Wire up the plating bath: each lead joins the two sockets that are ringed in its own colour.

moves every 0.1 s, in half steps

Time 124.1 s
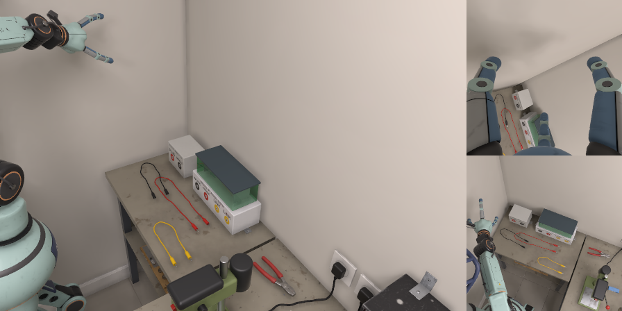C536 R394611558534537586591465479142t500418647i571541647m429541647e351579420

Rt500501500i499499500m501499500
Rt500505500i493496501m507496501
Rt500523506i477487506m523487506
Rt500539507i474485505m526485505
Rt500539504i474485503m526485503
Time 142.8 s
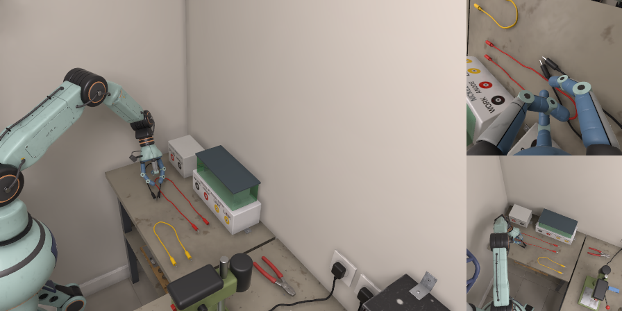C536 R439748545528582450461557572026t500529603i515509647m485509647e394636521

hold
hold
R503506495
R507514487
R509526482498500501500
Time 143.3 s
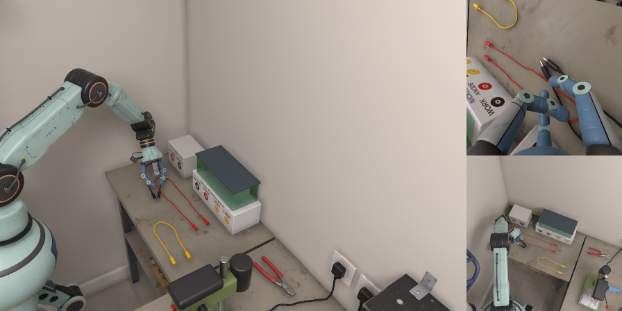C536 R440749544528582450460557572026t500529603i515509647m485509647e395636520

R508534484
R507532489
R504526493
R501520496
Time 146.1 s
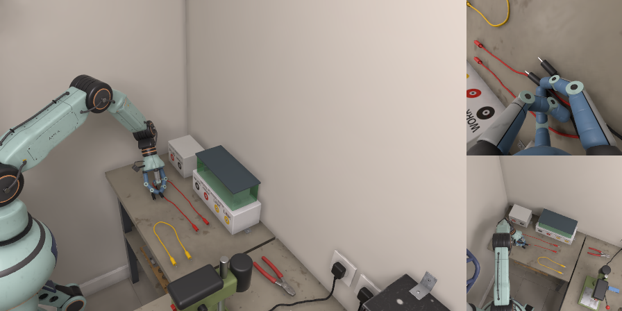C536 R442757541527582449460558571014t500529602i508496642m492498643e397641521

R498474510501480494500
R497478514498462491500
R496482517496450491500
R495486519496444493500
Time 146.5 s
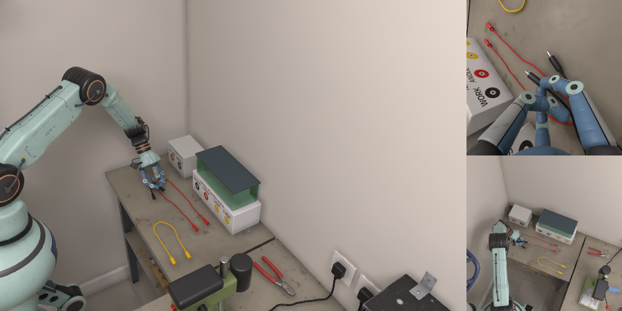C536 R441752544543580458447560559014t500529602i508496642m492498643e392634521

R496488522495442495500
R498490522497442495500
R498492522499444498500
R498494522498444500500
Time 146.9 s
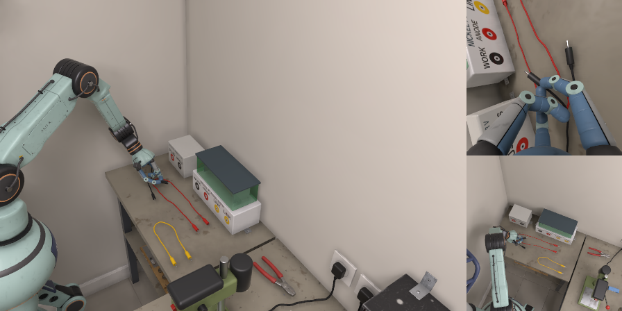C536 R441749549560577479429564531014t500529602i508496642m492498643e388627520

R500494523498442501500
R502494523499442504500
R502496525499442506500
R504496526499444506500
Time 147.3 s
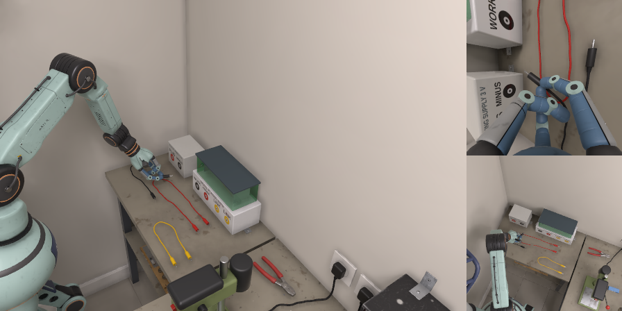C536 R441748554563578501422563501014t500529602i508496642m492498643e389622516

R506498526498444508500
R506498526498446508500
R503500519497454505500
R502498517497462505500
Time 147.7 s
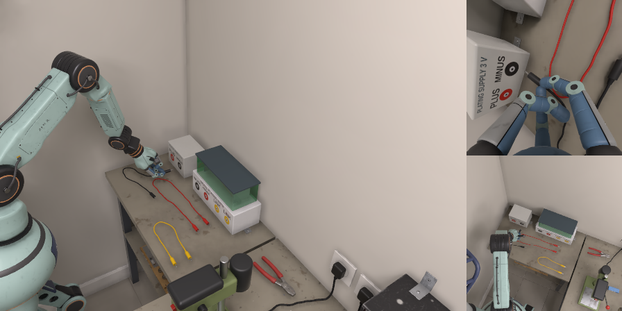C536 R442748560554581523425558469014t500529602i508496642m492498643e393619511

R503498511499476504500
R504500507500486502500
R503500505500494500500
hold
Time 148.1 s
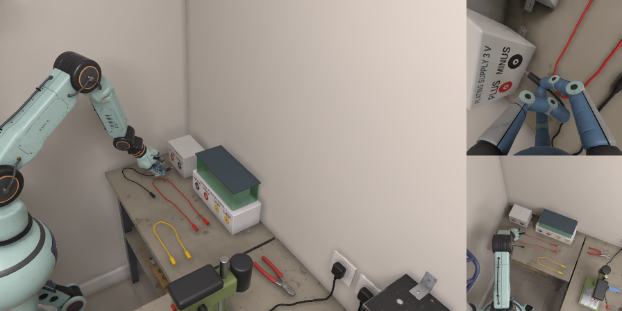C536 R442748563548583530430556456014t500529602i508496642m492498643e395618510

hold
hold
R509502504500500502500
R518502511497502503500
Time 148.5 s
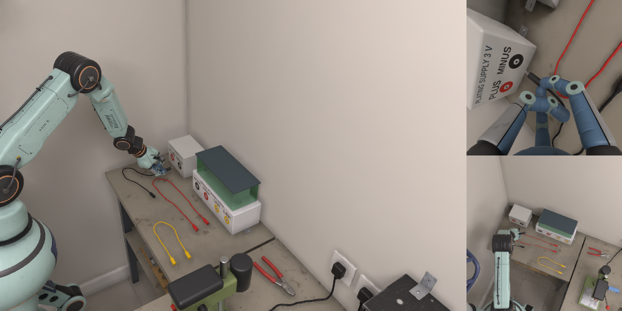C536 R443748563547583530430556456014t500529602i508496642m492498643e395619510

R523500514497504505500
R523500516497504505500
R515500512
R510500509
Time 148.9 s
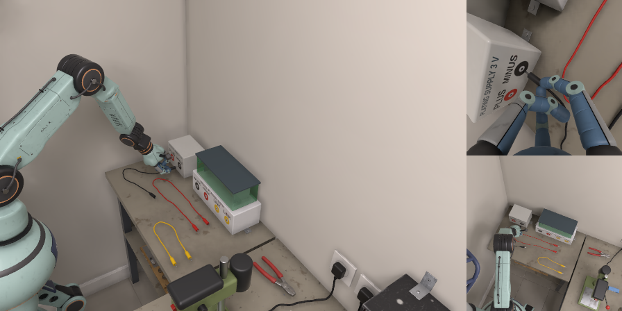C536 R447748566546585527427553456014t500529602i508496642m492498643e397621510

R509500504
R509500504
R507500506
R504500507
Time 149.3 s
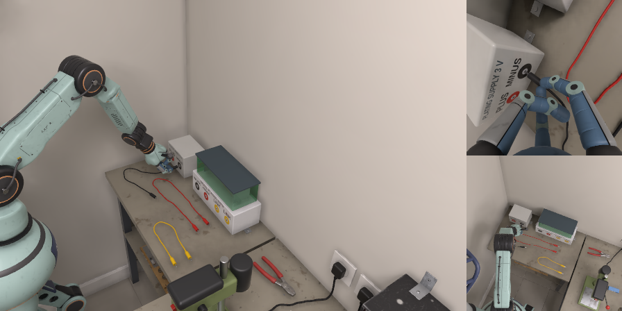C536 R449748567546585527427553456014t500529602i508496642m492498643e397622511

hold
hold
hold
R507498506
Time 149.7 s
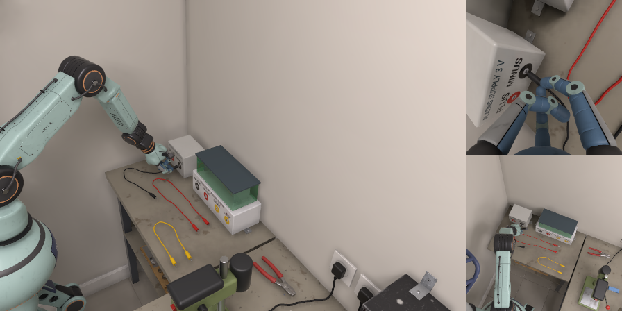C536 R449748568546585527427553456014t500529602i508497642m492498643e397622511

R514498510
R518498511
R516496510
R517494513t500500501i488495493
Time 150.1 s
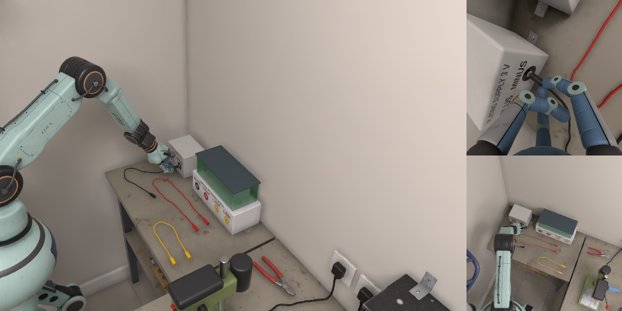C536 R451748569545585527427553456014t500529602i509500643m493501643e398623511

R521494514i488493492m511494492
R521496514m511493492
R521496514i488493492m512493492
R519496513
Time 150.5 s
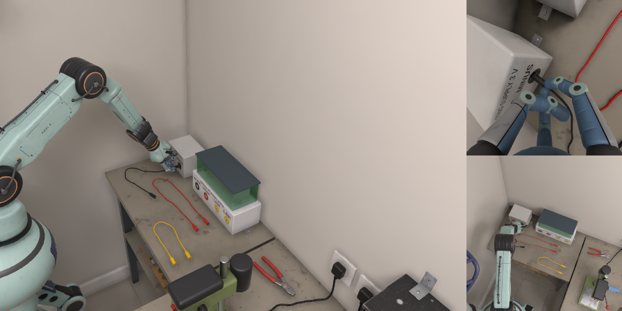C536 R453747570545585527427552456016t500529603i509505644m493506644e398623511

R515500512t500500499
R507504506
R500508500
R491510494
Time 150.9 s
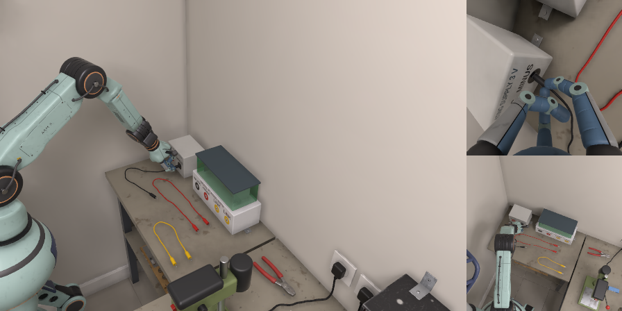C536 R452747570545585527427552456015t500529602i509503644m493504643e398623511

R487510493
R489508493t500500501
Ri487498493m512499494
Ri487498493m512500494
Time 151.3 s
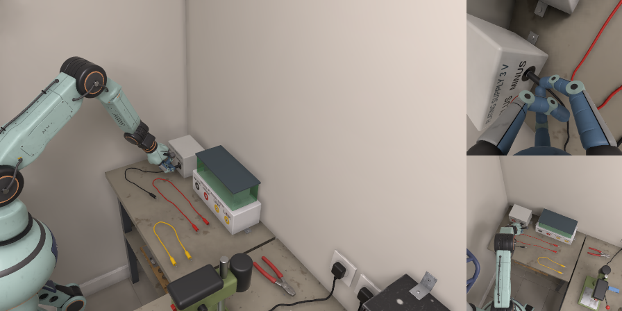C536 R451748569546585527427553456014t500529603i508495642m493497642e398623511

Ri487498493m513498493
Ri505503502m495503502
Rt500500499i513508502m487508502
Ri511508500m489508500
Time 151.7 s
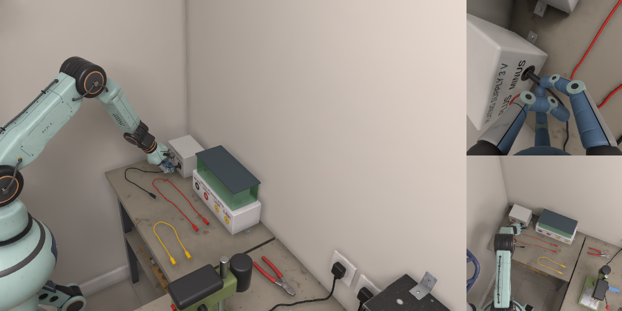C536 R450748569546585527427553456018t500529602i512497642m489499643e398623511

Ri512510501m487509502
Rt500500501i503507503m497506503
Ri498505504m501504504
Ri495502503m505502502
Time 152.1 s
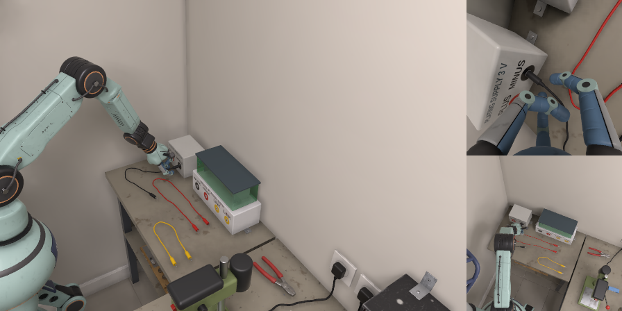C536 R450748569546585527427553456031t500529603i520507645m481508646e398623511

Ri495501501
hold
hold
R493486494
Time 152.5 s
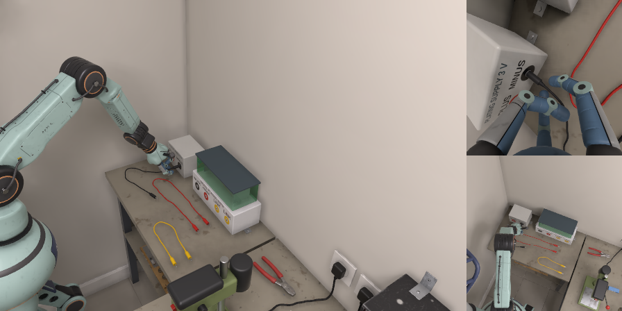C536 R450748569546585527427553456026t500529603i515508646m485508646e398623511

R482472483500502502500
R465464460500518500500
R450466438500538498500
R442478427501552494500
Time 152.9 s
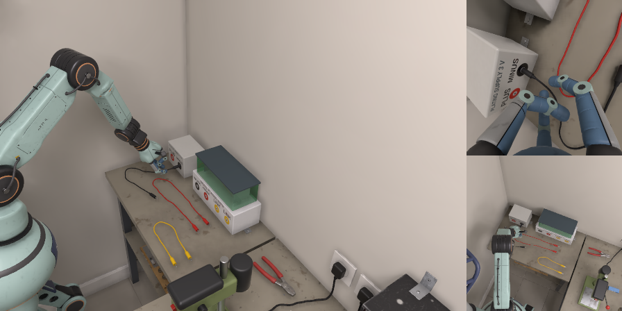C536 R444742560549585521422553467026t500529603i515508646m485508646e392614508

R441494425501558490500
R444508430499560487500
R446516435498558483500
R453524449499548481500
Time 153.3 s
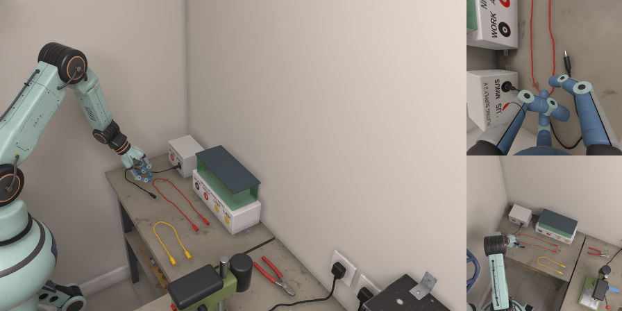C536 R432742545561579499421561501026t500529603i515508646m485508646e384613512

R462526463498538483500
R474524481499524489500
R484518492500512494500
R492510498
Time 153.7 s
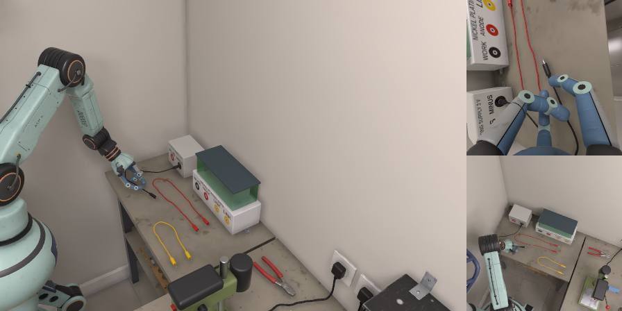C536 R426747539566574486428568516026t500529603i515508646m485508646e380619518

R498504500498502500500
hold
R500500500500500500500
hold
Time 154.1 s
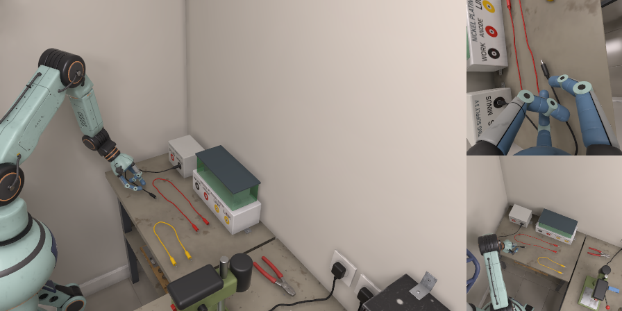C536 R426747539566573485428568516026t500529603i515508646m485508646e380620519

hold
R511506499
R521514497500502500500
R528524495500504500500
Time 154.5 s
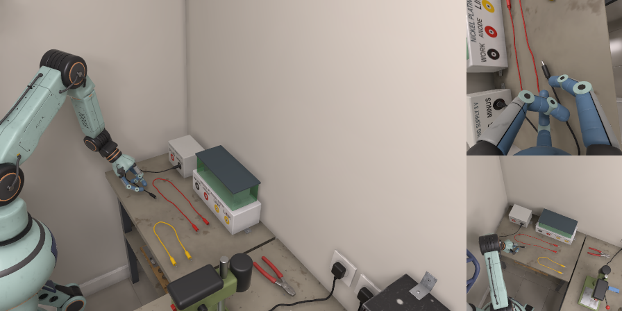C536 R428749539566573485429568516026t500529603i515508646m485508646e382621519

R530532495500504500500
R523534498500504498500
R513528499
R504520499500500500500
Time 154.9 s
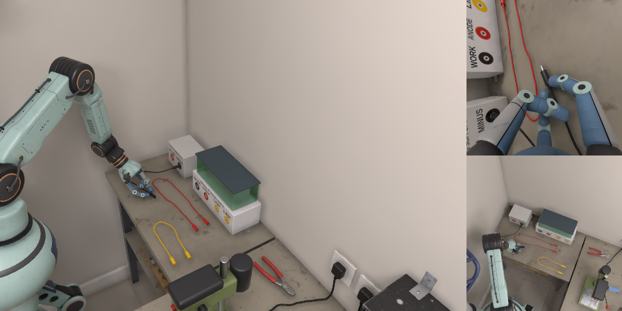C536 R433755538566573483430568518026t500529603i515508646m485508646e385628521

R500514498
Ri500501501m500501501
Ri500504502m500505502
Ri501507503m500508503
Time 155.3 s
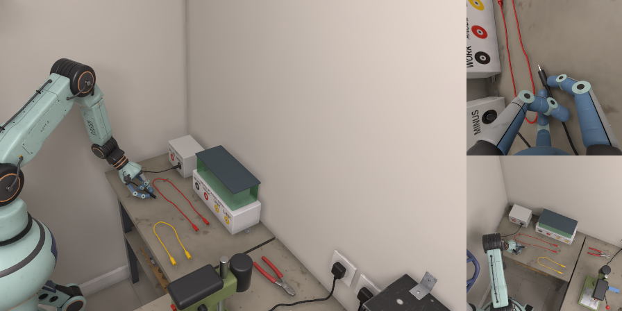C536 R433757538566573483429568518024t500529603i514506646m485506646e386629522

Ri501510504m500511503
Ri490501500m511501500
Ri477490486m523491486
Ri480491486m520491486
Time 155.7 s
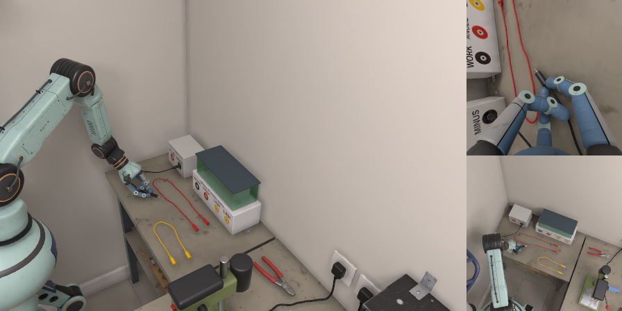C536 R433757538566573483429568518015t500529603i508504646m492504646e386629522

Ri485495489m514495490
Ri486499493m512500494
Ri487500493
hold
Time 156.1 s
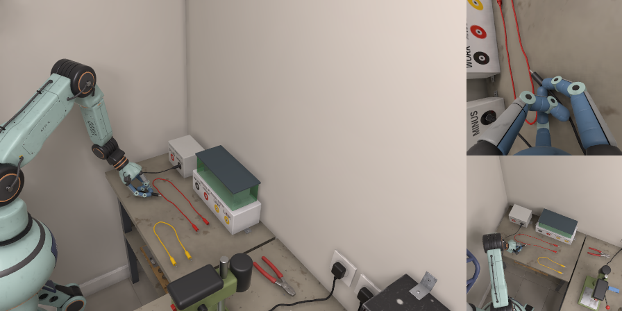C536 R433757538566573483429568518014t500529603i508501643m492501643e386629522

hold
hold
hold
R502486499502500499500
R507468496
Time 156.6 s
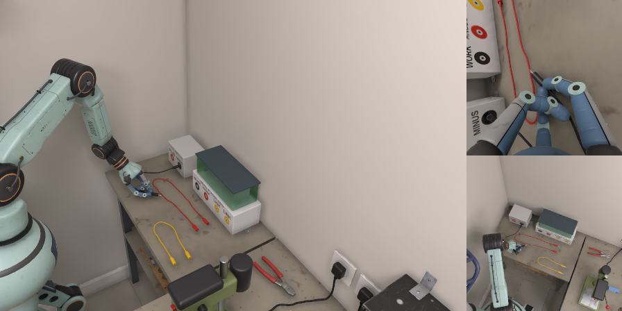C536 R433756538566573484429568519014t500529603i508501643m492501643e386628521

R528448488500490498500
R552438480494478499500
R575450474486464498500
R586470470480450499500
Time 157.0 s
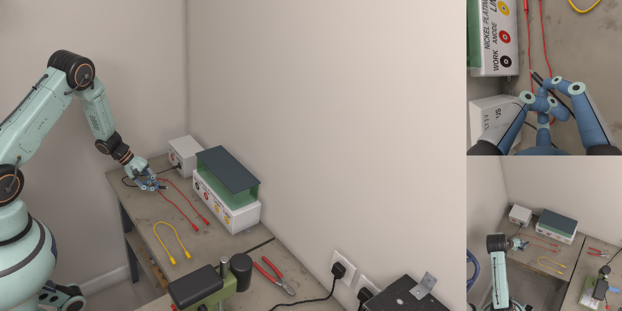C536 R443745534569572491428570504014t500529603i508501643m492501643e390618513

R583490476475444500500
R573504481473444499500
R560514491473444499500
R548518498475446500500
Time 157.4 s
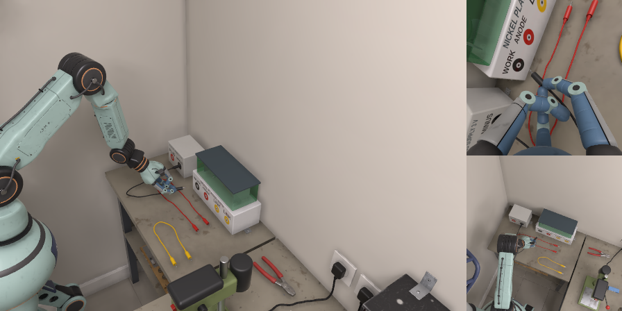C536 R460745531570571506436566462014t500529603i508501643m492501643e401618504

R536516503480454499500
R528514505484464498500
R520510509490476498500
R514504510497488497500
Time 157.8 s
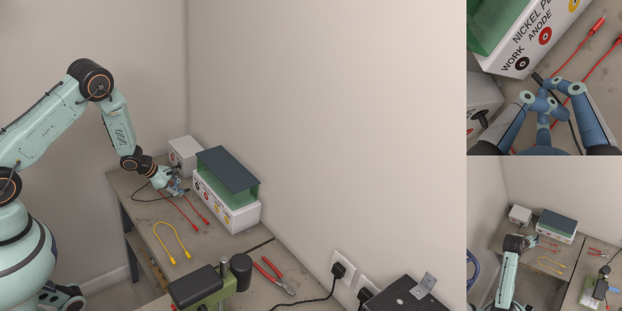C536 R466748532568572516450561438014t500529603i508501643m492501643e406620502

R507502506
hold
R500500500
hold
R502500500
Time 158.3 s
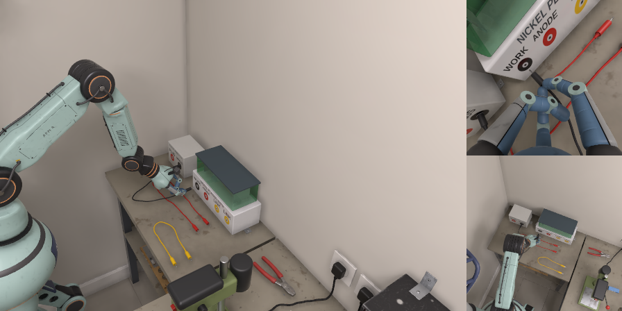C536 R467748533568571517452561437014t500529603i508501643m492501643e407621502

R507498506500504502500
R512498511499508504500
R512498511
R510500509
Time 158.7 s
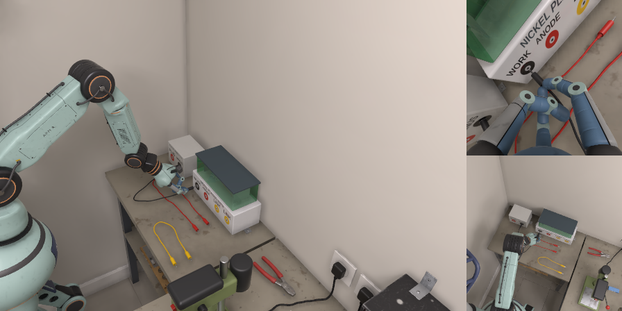C536 R469748535567573514449560438014t500529603i508501643m492501643e407621502

R509500506500502500500
R507500504
R507500506
R505500503
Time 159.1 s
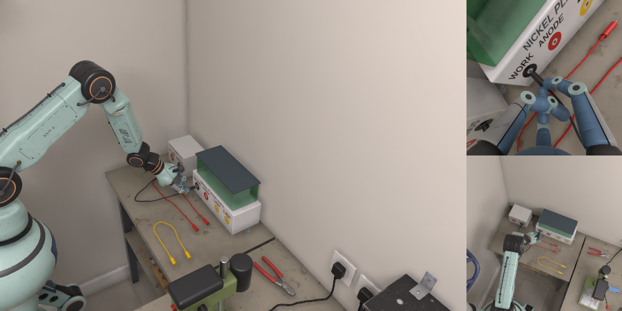C536 R471748536567573514448560439014t500529603i508502643m492502643e407622502

R503500503
hold
hold
hold
R509500504
